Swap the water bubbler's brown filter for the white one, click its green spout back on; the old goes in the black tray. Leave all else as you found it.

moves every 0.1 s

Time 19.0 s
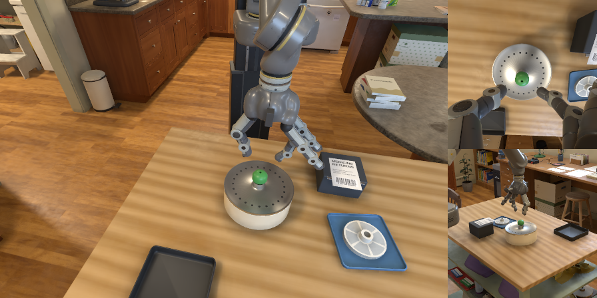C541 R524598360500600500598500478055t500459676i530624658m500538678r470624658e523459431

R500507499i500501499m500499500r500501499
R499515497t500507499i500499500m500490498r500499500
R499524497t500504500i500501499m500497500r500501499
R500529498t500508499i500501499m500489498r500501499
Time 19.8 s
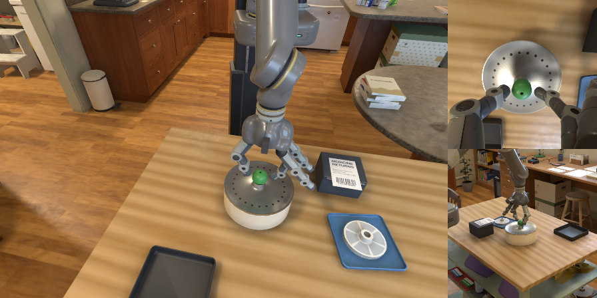C541 R523615359500600501598500478045t500464676i530622660m500533678r470622660e522470422

R500505500i500505496r500505496
hold
Ri500503497r500503497
hold
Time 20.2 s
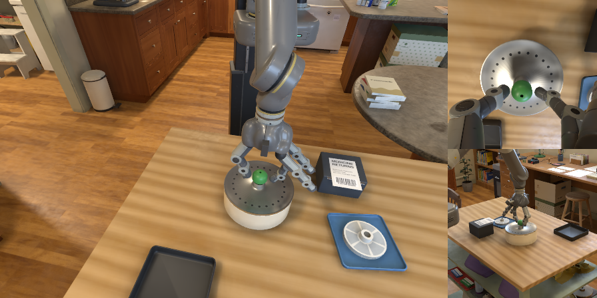C541 R523616359500600500598500478046t500464676i530625657m500534678r470625657e522470421

Rt500504500m500496500
Rt500511500m500489500
R500501500t500506499i500497502m500490498r500497502
Rt500500501i500500501m500498500r500500501
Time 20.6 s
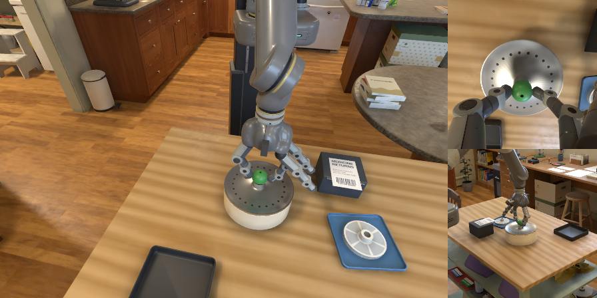C541 R523616359500600500598500478035t500469676i530624657m500528678r470624657e522470421

Rt500506498i500499501m500490497r500499501
Rt500517495i500496504m500475491r500496504
Rt500526491i500493506m500463484r500493506
Rt500526490i500492506m500463483r500492506
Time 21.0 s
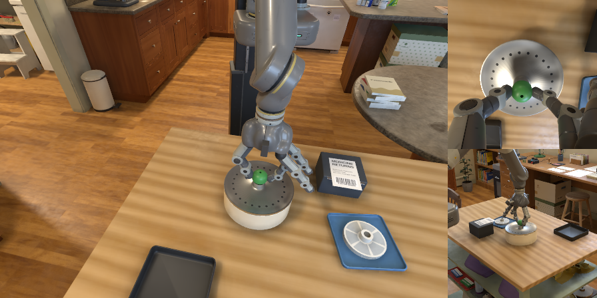C541 R523616359500600500598500478032t500470675i530619662m500526677r470619662e522470421

Rt500526490i500492506m500463483r500492506
R500498500i500492506r500492506
R500495500i500492505r500492505
R500492500i500492505r500492505
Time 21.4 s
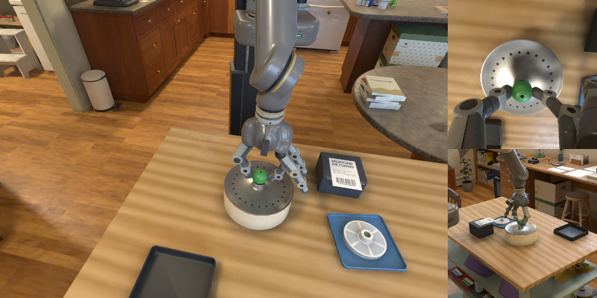C541 R523616359500600500598500478032t500471675i530610668m500526677r470610668e522470422

R500489501i500492505r500492505
R500487500i500492505r500492505
R500486499i500492505r500492505
R500491500
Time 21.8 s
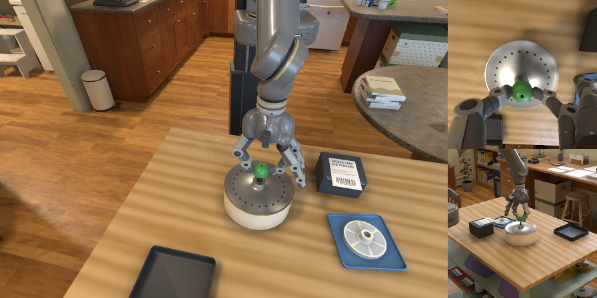C541 R523610359500600500598500478032t500471675i530601674m500526677r470601674e522467424

hold
hold
Ri500500499r500500499
hold
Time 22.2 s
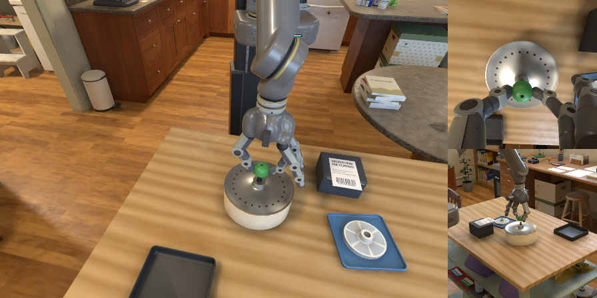C541 R523610359500600500598500478032t500471675i530597675m500526677r470597675e522466425

R500498505i500499500r500500499
R502495513i500497501r500497501
R504495526
R505500543
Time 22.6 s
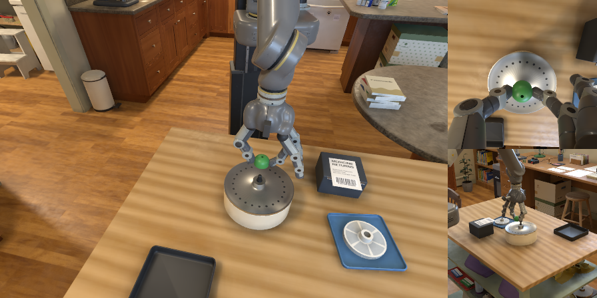C541 R525608368500600500598500478032t500471675i530595676m500526677r470595676e523462428

R506505552
R506509554
R506517552
R506526548
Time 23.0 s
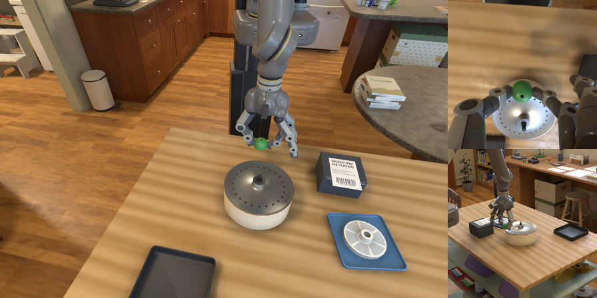C541 R528614391500600500598500478032t500471675i530595676m500526677r470595676e524456434

R506535539
R504544529
R502546519
R501542510
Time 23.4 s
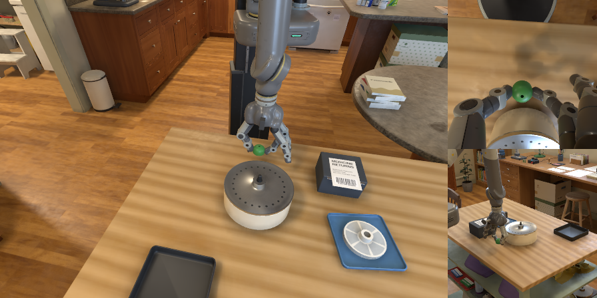C541 R529633402500600500598500478032t500471675i530595676m500526677r470595676e528465424

R501532504
R501521502
R500510500
R499503500
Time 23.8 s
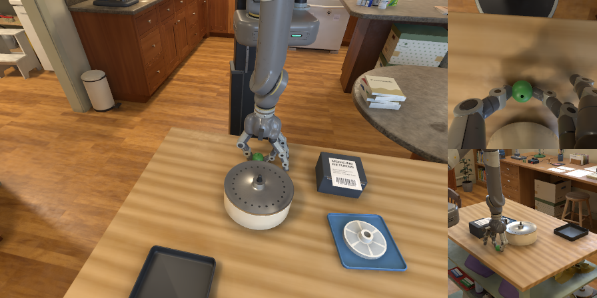C541 R529641403500600500598500478032t500471675i530595676m500526677r470595676e529474417

hold
R500500501
hold
Rt500513496m500480493
R500501500t500499500m500499500
Rt500498500m500501500
Rt500497500m500502500
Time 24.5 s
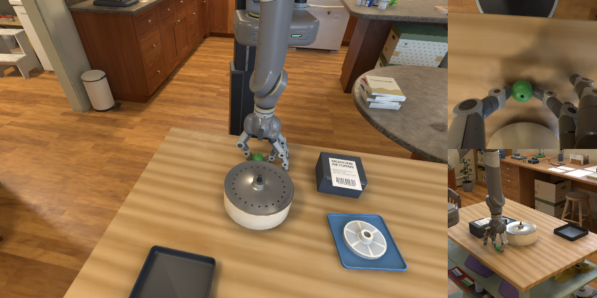C541 R529641403500600500598500478036t500469675i530595676m500528678r470595676e529474417

Rt500497500m500503500
Rt500494500i500509496m500507500r500509496
R500496500t500493500i500517491m500508500r500517491
R500488500t500493500i500517490m500508500r500517490
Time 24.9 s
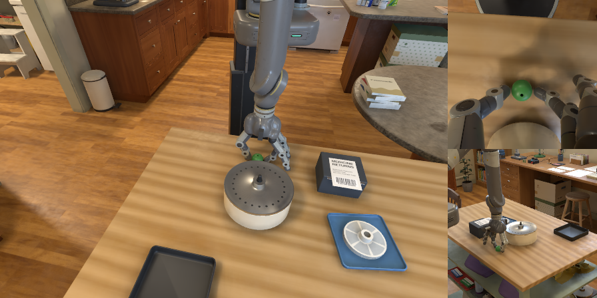C541 R529641403500600500598500478046t500464675i530603672m500534678r470603672e529474418

R500476496t500498500i500516489m500503500r500516489
R499464490i500514490r500514489
R497459481500501500500i500511492m500499500r500511492e493471525
R496462471i500506495r500507495e493478521
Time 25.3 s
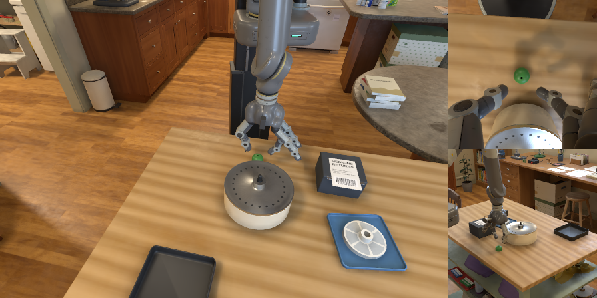C541 R529629400500600500598500478052t500461675i530621661m500537678r470620661e527463427

R496468462i500502498e492487514
R494474457i500501499
R494477455i500503497
R495480454
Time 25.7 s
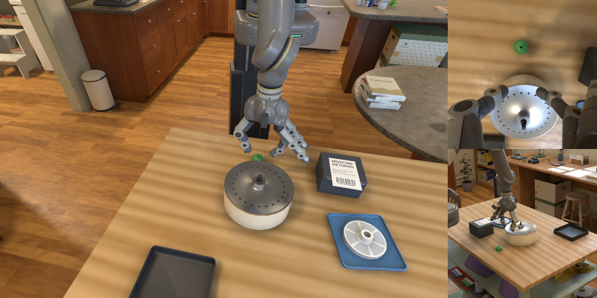C541 R526614381500600500597500478051t500462675i530622659m500536678r470624657e524460430

R494484454
R494487456i500504496
R496492464
R498499477
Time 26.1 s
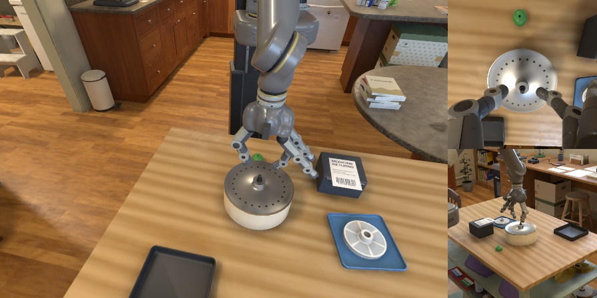C541 R524608363500600500597500478051t500462675i530622659m500536678r470624657e523464426

R499503489
R499502496
hold
hold
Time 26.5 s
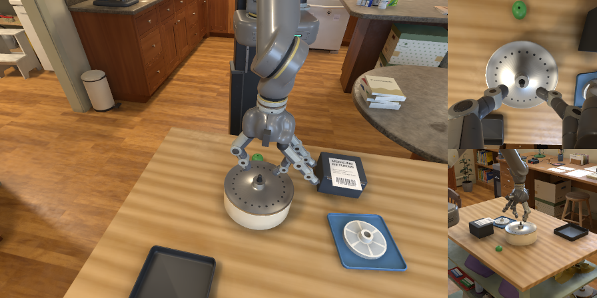C541 R523609359500600500597500478051t500462675i530622659m500536678r470624657e522466425

hold
R500507500i500503498m500499500
R500515500t500506499i500501499m500490498r500499501
R500521500t500503500i500502498m500497500r500500499
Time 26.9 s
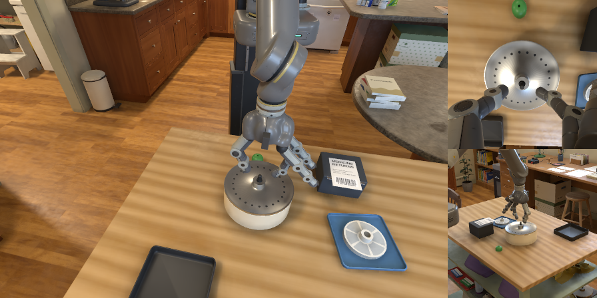C541 R523612359500600500597500478048t500463675i530623658m500534677r470624657e522468423

R500523500t500506499i500499500m500491498r500499500
R500518500t500515497i500495504m500479494r500497503
R500511501t500502500i500501499m500497500r500503497
R500505501t500497502m500508503
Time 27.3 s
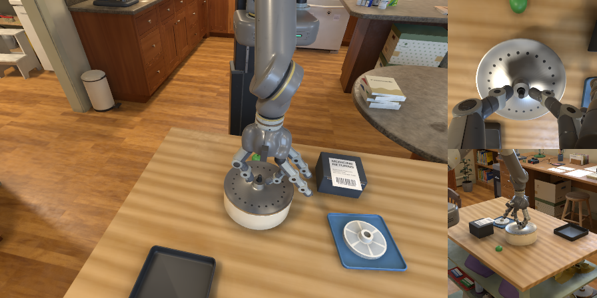C541 R524620359500600500597500478027t500471674i530621660m500522675r470620662e522473420

Rt500494502i500504497m500513504r500504496
Rm500508502
Rm500502500
hold
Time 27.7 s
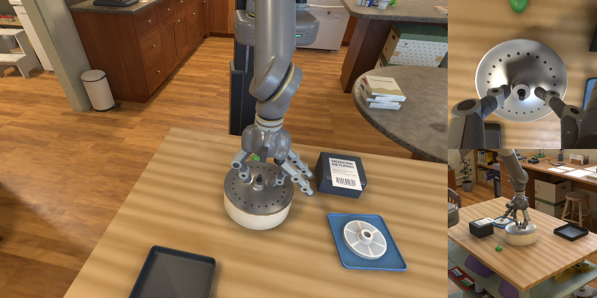C541 R523621359500600500597500478043t500466676i530625656m500533678r470624657e522473420

hold
R499501499t500505500m500492500
Rm500490500
Rt500505500m500495500
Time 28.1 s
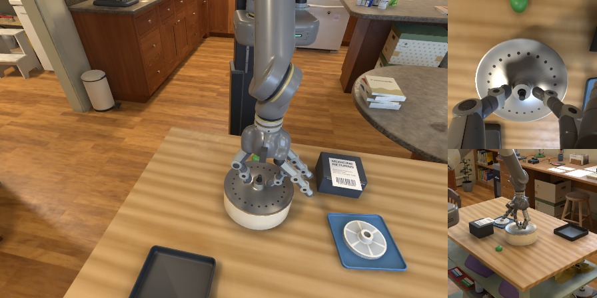C541 R523621359500600500597500478038t500468676i530625657m500529678r470624657e522473419

R500500500t500505500m500496500
Rt500505500m500499500
Rt500504499i500499501m500493498r500500501
Rt500513496i500496503m500478492r500495505
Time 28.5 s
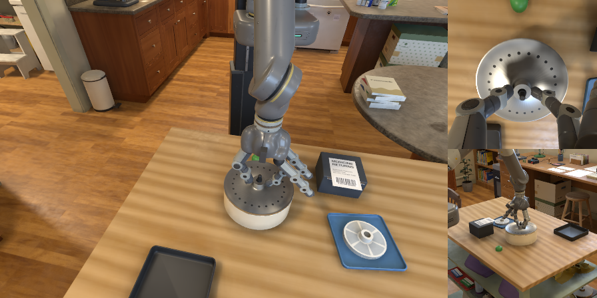C541 R523621359500600500597500478029t500472676i530624657m500525678r470625657e522473419

R500499500t500521491i500492506m500466484r500493506
R500491500t500522491i500493506m500466484r500491508
R500482500i500492506m500468486r500492506
R500471501t500521492i500492506r500492506
